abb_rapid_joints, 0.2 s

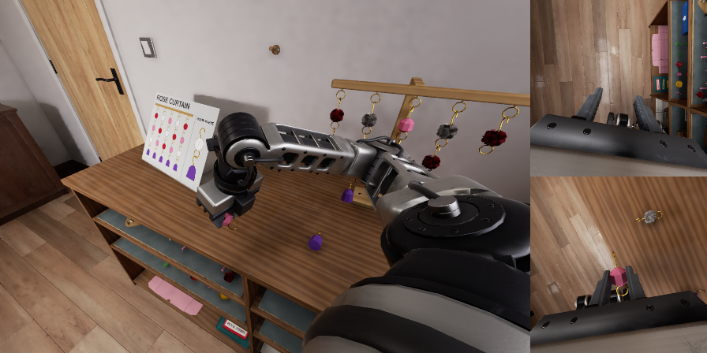R joints 53 63 -45 136 -112 100 61, 376 -241 930, 34 0 -94, 0 -100 0, 26. L joints 66 67 -59 136 71 -94 -116, 377 240 931, 34 0 -94, 1 -100 0, 56. Torso joints 358. Base. Head -47 34. Camera 100 -65 1249, 56 -61 -56, -74 -68 0
T_ROB_R: MoveAbsJ [52.9,63.4,-44.9,136.1,-111.7,99.8,61.4], vmax, fine, tool0;
T_ROB_R: g_MoveTo 25.7;
T_ROB_L: MoveAbsJ [65.6,67.1,-59.4,135.9,70.8,-93.6,-115.9], vmax, fine, tool0;
T_ROB_L: g_MoveTo 55.7;
Set_torso [357.9];
Set_base [0.0,0.0,0.0];
Set_head [-47.4,34.3];

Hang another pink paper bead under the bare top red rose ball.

T_ROB_R: g_MoveTo 22.0;
T_ROB_L: MoveAbsJ [65.6,66.9,-59.4,136.0,70.7,-93.7,-115.6], vmax, fine, tool0;
Set_base [0.0,0.0,-6.2];
